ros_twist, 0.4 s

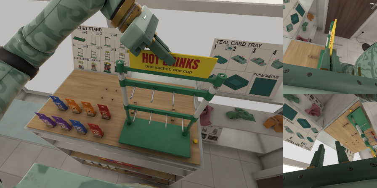R 444 -405 513, 28 31 -91, -84 53 -7, 30. L 390 3 427, 0 -76 -65, -100 0 0, 3. Base. Head 12 50. Camera 111 16 613, 63 13 -77, 21 -98 0

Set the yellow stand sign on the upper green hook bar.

right_twist: {linear: {x: 0.000, y: 0.000, z: 0.000}, angular: {x: 0.00, y: 0.00, z: 0.00}}
right_gripper: {position: 0.030}
left_twist: {linear: {x: -0.001, y: -0.001, z: -0.026}, angular: {x: 0.00, y: 0.00, z: 0.00}}
left_gripper: {position: 0.018}
cmd_vel: {linear: {x: 0.000, y: 0.000}, angular: {z: 0.000}}
head: {pan: 0.00, tilt: 0.00}
